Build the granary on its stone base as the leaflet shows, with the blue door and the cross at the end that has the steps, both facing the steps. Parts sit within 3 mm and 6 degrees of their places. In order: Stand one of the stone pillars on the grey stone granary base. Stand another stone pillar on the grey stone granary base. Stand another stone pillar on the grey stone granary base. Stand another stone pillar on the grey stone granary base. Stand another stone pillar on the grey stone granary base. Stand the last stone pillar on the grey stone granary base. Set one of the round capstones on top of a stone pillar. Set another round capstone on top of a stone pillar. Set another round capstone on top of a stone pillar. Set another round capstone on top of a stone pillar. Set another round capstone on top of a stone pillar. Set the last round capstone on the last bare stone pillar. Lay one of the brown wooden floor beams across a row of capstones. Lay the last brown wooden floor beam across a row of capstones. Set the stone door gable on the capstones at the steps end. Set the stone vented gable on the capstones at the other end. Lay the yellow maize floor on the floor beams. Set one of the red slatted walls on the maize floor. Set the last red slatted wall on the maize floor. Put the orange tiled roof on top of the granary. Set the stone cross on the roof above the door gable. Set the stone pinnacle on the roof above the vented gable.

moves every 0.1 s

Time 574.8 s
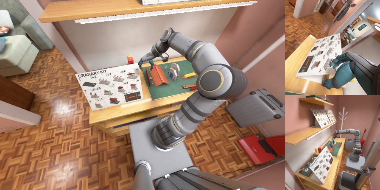C559 R505606364500600499401500512045t512510605i518568605m504568605e551550289 E485558

hold
hold
hold
hold
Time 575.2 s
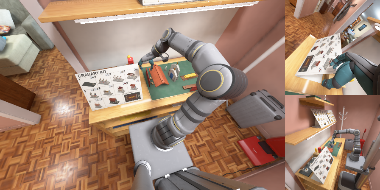C558 R505606364500600500401500512045t512510605i518568605m504568605e552550289 E485558

hold
R511510502500503500500t500504500i500499500m499499500
R522521504500507500500t501508500i500496500m500498500
R536533506500512500500t500503500i500499500m500499500
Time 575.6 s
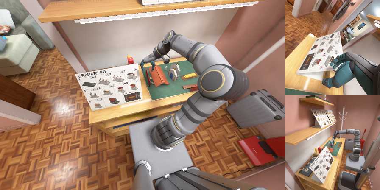C558 R509609365500600499401500516040t513514605i518566605m504567605e552550289 E485558

R545540507500516500500t500499500i500499500m500499500
R551544507500519500500t500498500
R554545508500522500500t500498500
R556543508500523500500
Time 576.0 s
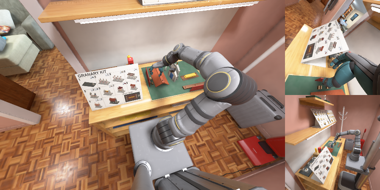C558 R524623367499600499407499536041t513513605i518566605m504566605e557551287 E485558

R557540508500524500500
R558536508500525500500
R558533508500525499500
R558530509500525499500
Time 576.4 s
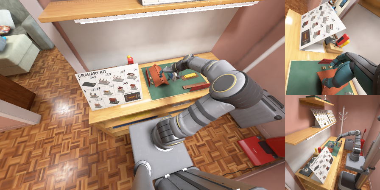C558 R543635370499600499420499560041t513512605i518566605m504566605e563554286 E485558

R559528509500525499500
R560526509500525499500
R561525509501525499500
R562525509501525499500
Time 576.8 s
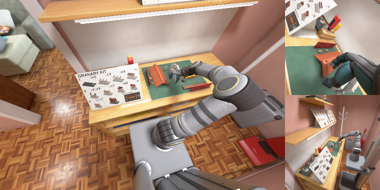C558 R559642372499600500437500577041t513512605i518566605m504566605e568558287 E485558

R564526509500525500500
R564528509500524500500
R563530510500522500500
R557532509500520499500
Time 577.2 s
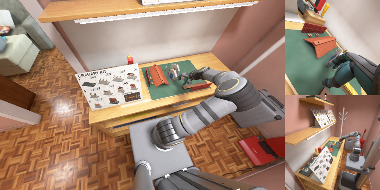C558 R582652376498600500462499592041t513512605i518566605m504566605e574564289 E485558

R550534508500517499500
R535533505500512499500
R522529504500508499500
R510523502500505499500
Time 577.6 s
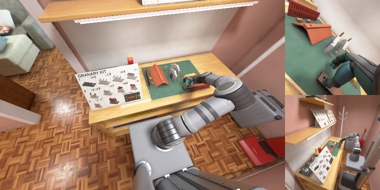C558 R593662377499600500474500597041t513512605i518566605m504566605e579571292 E485558

R504516502
R501509501
R500505501
hold
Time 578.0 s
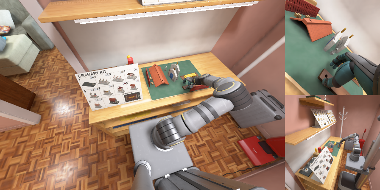C558 R594666378500600500476500597041t513512605i518566605m504566605e580573293 E485558

hold
hold
R500500500
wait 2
R500508500
R501515501
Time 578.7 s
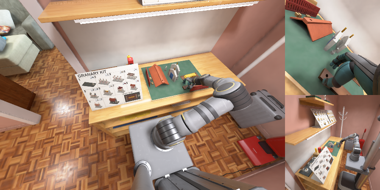C558 R594667377500600500476500597041t513512605i518566605m504566605e580574294 E485558

R501520501501500499500
R501519501
R500513500
R500507500500500500500
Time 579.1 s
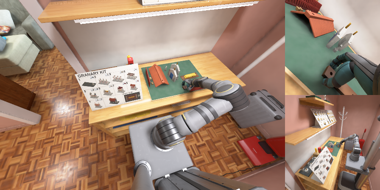C558 R594672378500600501476499597041t513512605i518566605m504566605e582578294 E485558

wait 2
R499500500
hold
Rt500505500i500495500m500495500
hold
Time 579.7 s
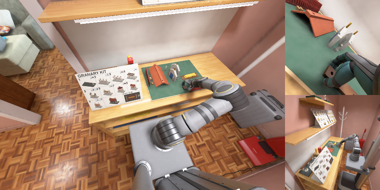C558 R594673378500600501476499597037t513514605i518564605m504564605e582578294 E485558

Rt500505500i500495500m500495500
Rt500505500i500495500m500495500
Rt500505500i500495500m500495500
Rt500500499i500495500m500499500
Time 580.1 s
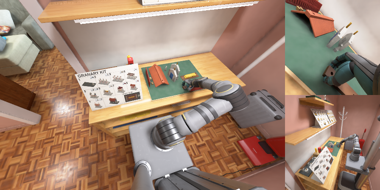C558 R594673378500600501476499597029t513518605i518560606m504560605e582578294 E485558

Rt500504499i500498499
Rt501510498i500496499m500498499
Rt501516497i500493498m500496499
hold
R496499500i499491498m500494499
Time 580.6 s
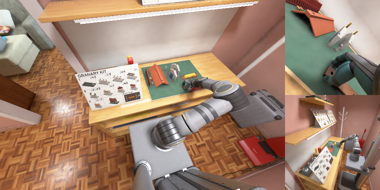C558 R594673378500600501476499597027t513519604i518559605m503560605e582578294 E485558

R488499498m500494498
R480499495
R473499493
R468500492
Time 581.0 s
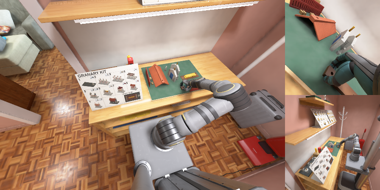C558 R588673376500600501476499597027t513519605i517559605m503559605e582576294 E485558

R466500492
R465500492
R465499492
R465499492
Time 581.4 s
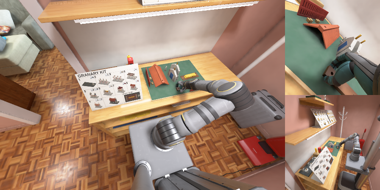C558 R577673373500600501476499597027t513519605i517559605m503559605e579572292 E485558

R465499492
R467500493
R471499494
R479500495
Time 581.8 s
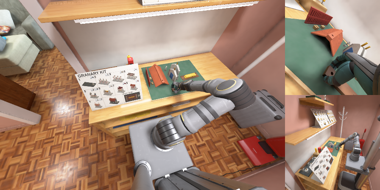C558 R567673371500600501476499597027t513519605i517559605m503559605e577569292 E485558

hold
hold
R498500500
hold
hold
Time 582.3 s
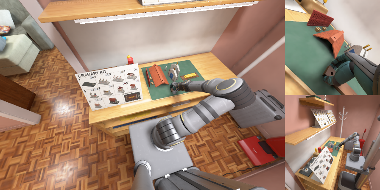C558 R565673370500600501476499597027t513519605i517559605m503559605e576568292 E485558

hold
Rt500511498i500493499m500496499
Rt500504500i500498500m500499500
Rt500499500i500501500m500501500
Rt500499500i500501500m500501500
Rt500498500i500502500m500502500
Rt500498500i500502500m500503500
Rt500495500i500506500m500506500
Rt500494500i500507500m500507500
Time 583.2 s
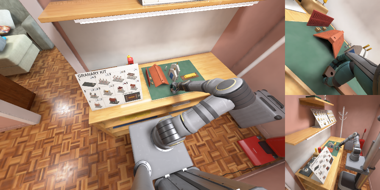C558 R565673370500600501476499597037t513514605i517564606m503564606e576568293 E485558

hold
hold
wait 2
R499498500
R499489500
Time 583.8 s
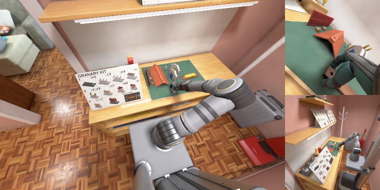C558 R565672370500600501476499597045t512511605i518568606m503568606e576568292 E485558

R501479501
R510469503498500500500
R523465506496500499500
R539470511494500499500
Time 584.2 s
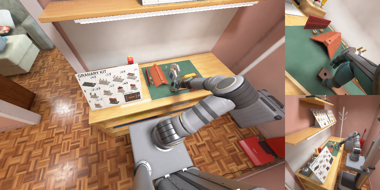C558 R568665371500600499476501597045t512511605i518568606m503568606e572563291 E485558

R551480514493501498500
R555490515492501498500
R552498514493501498500
R540506511
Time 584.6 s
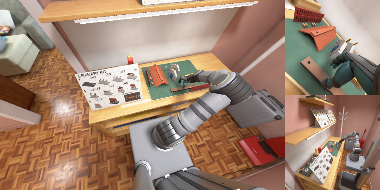C558 R584660375502600491477509597045t512511605i518568606m503568606e571564295 E485558

R527513507497500499500
R514515503
R506513502
R502509501
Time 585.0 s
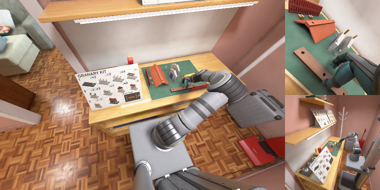C558 R591664377502599489477512597045t512511605i518568606m503568606e574569298 E485558

hold
R500503500
hold
hold
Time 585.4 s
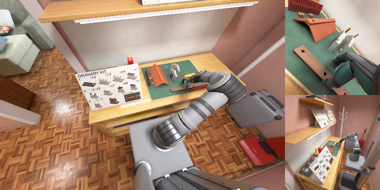C558 R591665377503599489477512597045t512511605i518568606m503568606e574570299 E485558

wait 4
R499500501
hold
hold
hold
R500508500
R501515500499501500500
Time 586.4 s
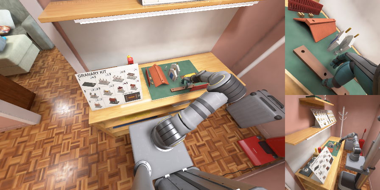C558 R591666377503599489477512597045t512511605i518568606m503568606e574570299 E485558

R501520500
R500519500
R500513500
hold
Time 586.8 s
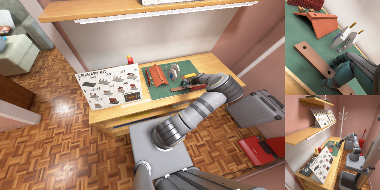C558 R591672377502599488478512597045t512511605i518568606m503568606e576573301 E485558

hold
hold
hold
Rt500507500i500495500m500495500
hold
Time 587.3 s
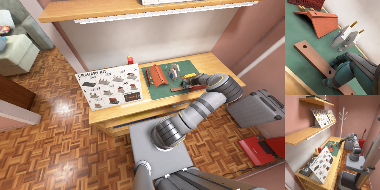C558 R591672377502599488478512597040t513513605i517566606m503566606e576574301 E485558

Rt500507500i500495500m500494500
Rt500506500i500494500m500494500
Rt500505500i500494500m500494500
Rt500505500i500494500m500494500
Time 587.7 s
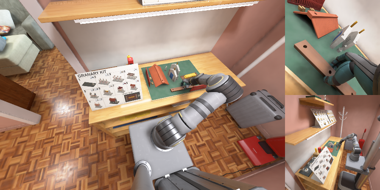C558 R591672377502599488478512597030t513518605i517561606m503561606e576574301 E485558

Rt500504499i500497499m500498499
Rt501510498i500495499m500498499
Rt501515496i500492498m500497498
Rt501516496i500491498m500496498
R499494500t501516496i500490497m501494498
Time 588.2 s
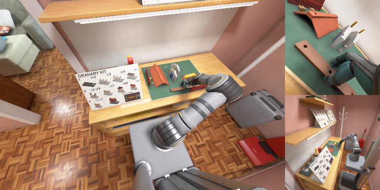C558 R591672377502599488478512597028t513520605i518560606m503560605e576574301 E485558

R499483500t501515496
R493470501500498500500
R482459501500496500500i499490498
R467455502500493500500
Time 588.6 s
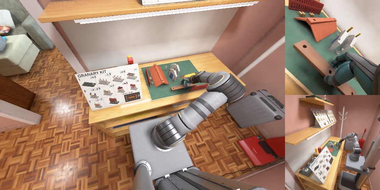C558 R590667377503599488477512596027t513520605i518559605m504560605e573569299 E485558

R454454502500490500500
R445456502500488500500
R441458502500487500500
R440458502500486500500
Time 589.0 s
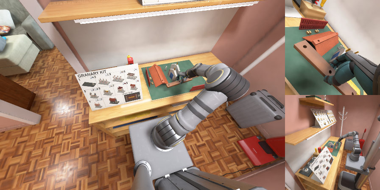C558 R574651377504599489465512593027t513520605i517560605m504560605e565559296 E485558

R440458502500485500500
R440457502499484500500
R441456502499483500500
R441455502499483501500
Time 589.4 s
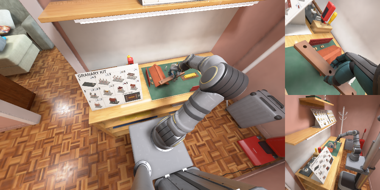C558 R555637378507599490450512586027t513520605i517560605m504560605e555553293 E485558

R442455502500483501500
R442455502500484501500
R442455502500484500500
R442455502500484500500
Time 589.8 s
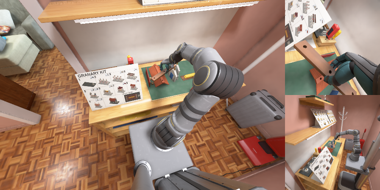C558 R537623378508599491435512575027t513520605i517560605m504560605e548549291 E485558

R442454502500485500500
R443455502500486501500
R443455502500487501500
R447458502500489501500
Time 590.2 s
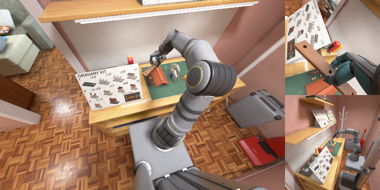C558 R519609379509599493424512564027t513520605i517560605m504560605e543548291 E485558

R453463502500491500500
R465472501500494500500
R479483501
hold
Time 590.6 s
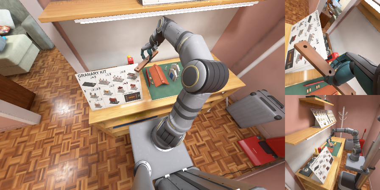C558 R506599379510599494419512557027t513520605i517560605m504560605e540548293 E485558

hold
hold
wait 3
R502500501
hold
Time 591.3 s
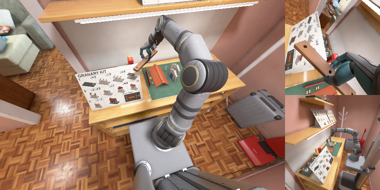C558 R505598379510599494419512557027t513520605i517560605m504560605e540548293 E485558

Rt502515497m499494499
hold
hold
hold
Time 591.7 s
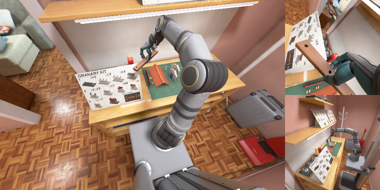C558 R505598380510599494419512557027t513520605i517560605m503560606e540548294 E485558

hold
B499503499
B498510496
B496517492
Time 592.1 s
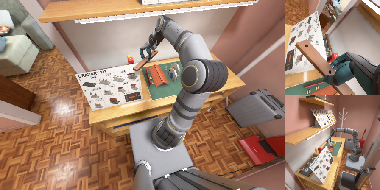C559 R505598379510599494419512557027t513520605i517560605m503560606e540548294 E485558

B494525489
B492531487
B491538484
B490544481
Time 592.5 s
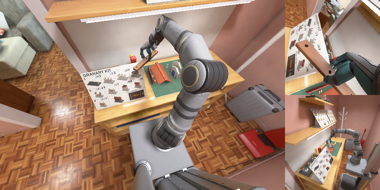C559 R505598380510599494419512557027t513520605i517560605m503560606e541548295 E485558

B489550478
B488556476
Rt500515496 B487560475
B486564473
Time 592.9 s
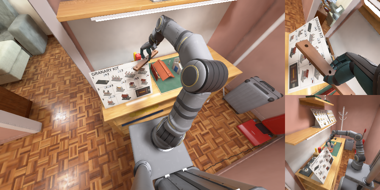C558 R505598380510599494419512557027t513520605i517560605m503560606e543548295 E485558

B485567471
B484570470
B484572469
B484574469
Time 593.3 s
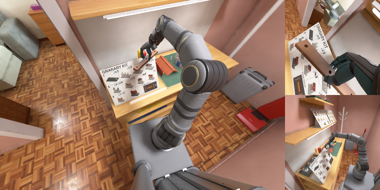C558 R505598380510599494419512557027t513520605i517560605m503560606e543548296 E485558

B484574468
B484573468
B485572469
B485571470
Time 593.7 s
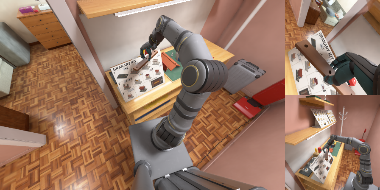C558 R505598380510599494419512557027t513520605i517560605m503560606e543548296 E485558

B485568471
B486564473
B487560474
B487556476
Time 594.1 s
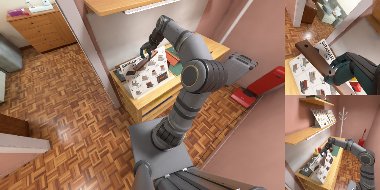C558 R505598380510599494419512557027t513520605i517560605m503560606e543548295 E485558

B488551478
B490545481
B491539483
B492532486
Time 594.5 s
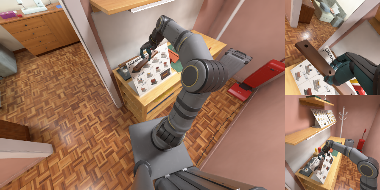C558 R506598380510599494419512557027t513520605i517560605m503560606e542548295 E485558

B494525489
B496518492
B498511495
R501500501 B499505498
